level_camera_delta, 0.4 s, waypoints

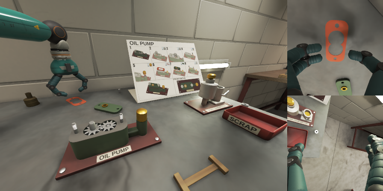R 403 -112 283, 19 82 53, 69 -50 53, 126, tips 0 -75 146, 12 74 147, -12 74 147. L -319 163 402, -1 100 0, 57 0 82, 48, tips 0 33 130, 12 -32 131, -12 -32 130. Base. Camera 1021, 0 39 92, 100 0 0

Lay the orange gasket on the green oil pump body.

R500500500t500500500i500500500m500500500 L501540502499500501501t500500500i500500499m500499500 B500500500
